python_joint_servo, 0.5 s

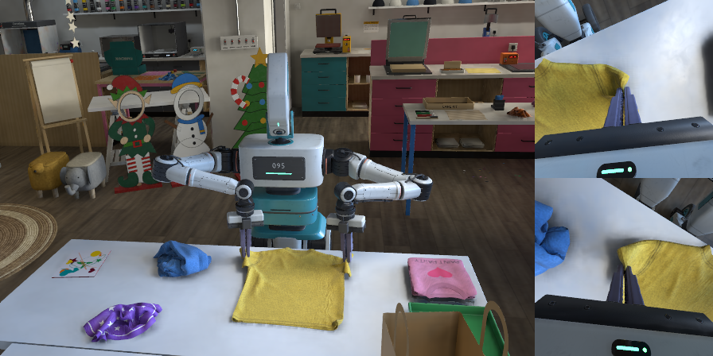R joints 103 32 -106 128 -88 78 74, 322 -109 805, 2 -4 -100, -34 94 -5, 4. L joints 65 67 -67 135 -98 99 53, 320 267 804, 1 5 -100, 23 97 5, 4. Torso joints 255. Base. Camera 1919 276 1725, -92 -17 -35, -16 99 -4
right.servo_j([1.800, 0.562, -1.858, 2.233, -1.532, 1.366, 1.294])
right.gripper.move(0.004)
left.servo_j([1.142, 1.171, -1.171, 2.364, -1.715, 1.726, 0.921])
left.gripper.move(0.004)
torso.move(0.255)
base.move(0.000, 0.000, 0.000)

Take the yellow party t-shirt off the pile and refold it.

right.servo_j([1.900, 0.289, -1.807, 2.144, -1.409, 1.541, 1.447])
right.gripper.move(0.006)
left.servo_j([1.396, 0.913, -1.336, 2.393, -1.662, 1.955, 1.217])
left.gripper.move(0.006)
torso.move(0.256)
